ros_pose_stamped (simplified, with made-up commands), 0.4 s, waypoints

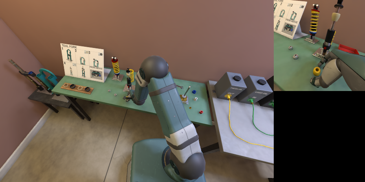R 521 280 18, 5 49 -87, 100 -10 0, 27, tips 15 18 124, 15 76 126, 6 44 74. Base. Camera 14 177 798, 60 3 -80, 4 -100 0
pose: {position: {x: 0.5213, y: 0.2796, z: 0.0181}, orientation: {x: -0.716, y: -0.651, z: -0.187, w: 0.170}}
gripper: {position: 0.0270}
thumb: {thumb_x: 0.0151, thumb_y: 0.0179, thumb_z: 0.1241}
index: {index_x: 0.0151, index_y: 0.0760, index_z: 0.1255}
middle: {middle_x: 0.0063, middle_y: 0.0438, middle_z: 0.0742}
base: {forward: 0.0000, left: 0.0000, turn_left: 0.000}

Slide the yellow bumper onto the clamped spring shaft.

pose: {position: {x: 0.5213, y: 0.2795, z: 0.0185}, orientation: {x: -0.716, y: -0.650, z: -0.188, w: 0.170}}
gripper: {position: 0.0202}
thumb: {thumb_x: 0.0151, thumb_y: 0.0218, thumb_z: 0.1241}
index: {index_x: 0.0151, index_y: 0.0700, index_z: 0.1255}
middle: {middle_x: 0.0063, middle_y: 0.0438, middle_z: 0.0744}
